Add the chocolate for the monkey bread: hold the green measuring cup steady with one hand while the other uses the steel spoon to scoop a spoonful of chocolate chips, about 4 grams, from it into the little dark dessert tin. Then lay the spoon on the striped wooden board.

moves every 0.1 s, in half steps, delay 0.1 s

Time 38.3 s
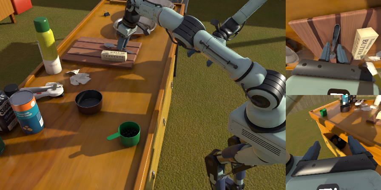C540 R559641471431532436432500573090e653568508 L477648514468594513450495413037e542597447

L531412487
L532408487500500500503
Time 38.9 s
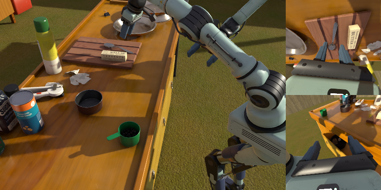C540 R560641471431532436432500573090e653568508 L483632512468594513450495413040e546588444

L502494500
hold
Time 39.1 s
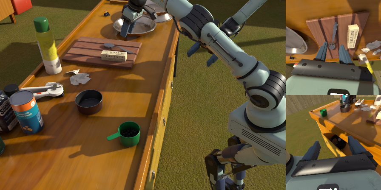C540 R559641471431532436432500573090e653568508 L483631512468594513450495413040e546587444

hold
hold
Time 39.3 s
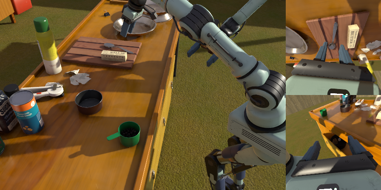C540 R559641471431532436432500573090e653568508 L483631512468594513450495413040e546587444

hold
hold
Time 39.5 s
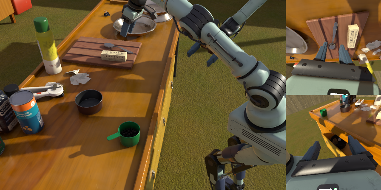C540 R559641471431532436432500573090e653568508 L483631512468594513450495413040e546587444

hold
hold
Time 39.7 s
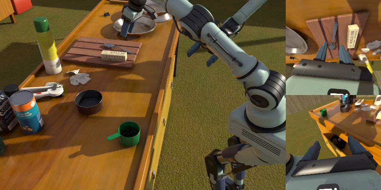C540 R559641471431532436432500573090e653568508 L483631512468594513450495413040e546587444

hold
hold
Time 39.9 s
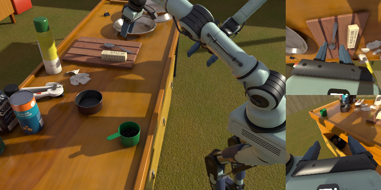C540 R559641471431532436432500573090e653568508 L483631512468594513450495413040e546587444

done
